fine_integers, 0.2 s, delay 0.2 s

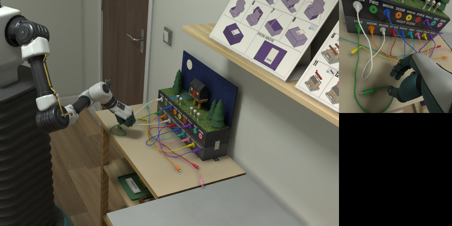R 325 -416 61, 25 11 -96, 40 -92 0, 20, tips 15 29 124, 24 64 125, 7 64 125, -10 40 66, -22 39 60. Base. Camera -1147 -1362 1067, 79 39 -47, 48 -88 8
32549,-41607,6135,-29942,-6215,-4188,2041,1530,2889,12424,2374,6439,12519,653,6420,12548,-977,4036,6572,-2153,3884,5980,0,0,0

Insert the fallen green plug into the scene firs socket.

33542,-40511,8094,-28593,-9354,-4525,2021,1506,2829,12420,2374,6421,12514,655,6413,12550,-982,4015,6561,-2139,3863,5989,-3,-2,2
